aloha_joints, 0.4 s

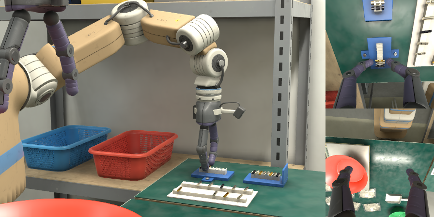R joints 168 -8 -143 70 -82 84 46, 380 -153 275, 0 0 -100, 0 100 0, 126, tips 0 -74 146, 0 74 147. L joints 143 49 -141 91 -76 27 -149, 416 456 34, 0 0 -100, -3 -100 -1, 30, tips 0 24 146, 0 -23 147. Torso joints 271. Base. Camera 741 -669 355, -36 92 -16, 93 36 -1
[2.501, 0.858, -2.460, 1.590, -1.328, 0.472, -2.602, 0.24, 0.000, 0.024, 0.146, 0.000, -0.023, 0.147, 2.929, -0.137, -2.496, 1.229, -1.426, 1.468, 0.798, 1.00, 0.000, -0.074, 0.146, 0.000, 0.074, 0.147, 0.271, 0.000, 0.000, 0.000]

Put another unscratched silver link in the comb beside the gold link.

[2.465, 0.729, -2.373, 1.595, -1.319, 0.526, -2.478, 0.26, 0.000, 0.025, 0.146, 0.000, -0.024, 0.147, 2.930, -0.138, -2.498, 1.228, -1.424, 1.470, 0.797, 1.00, 0.000, -0.074, 0.146, 0.000, 0.074, 0.147, 0.271, 0.000, 0.000, 0.000]
